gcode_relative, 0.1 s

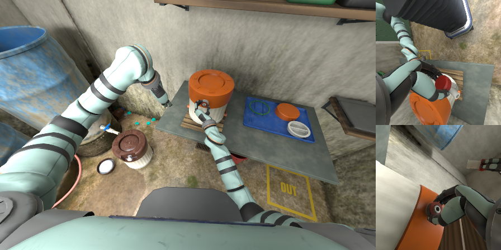R 547 -60 1043, 96 -29 -4, 28 90 34, 27, tips 13 19 104, 20 58 105, 6 59 105. L 480 125 1140, 71 8 -70, 51 62 59, 29, tips 12 -18 104, 21 -61 105, 5 -59 105. Base. Camera 78 4 1495, 60 3 -80, 4 -100 0

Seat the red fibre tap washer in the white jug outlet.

T1 G91 G1 X0.0 Y0.0 Z0.0 A0.0 B0.0 C0.0 S25.8
T2 G91 G1 X0.0 Y0.0 Z0.0 A0.0 B0.0 C0.0 S14.0
